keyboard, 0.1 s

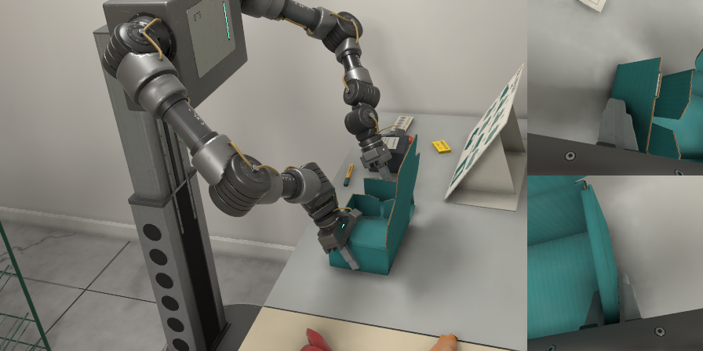R 108 1008 1284, 41 90 -18, -40 0 -92, 9. L 246 977 1571, 31 83 -47, -37 -35 -86, 0. Base. Camera 1031, -6 49 87, 99 12 0

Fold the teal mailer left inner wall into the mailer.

R> x1 L> a3 r10 s8 i2 l1
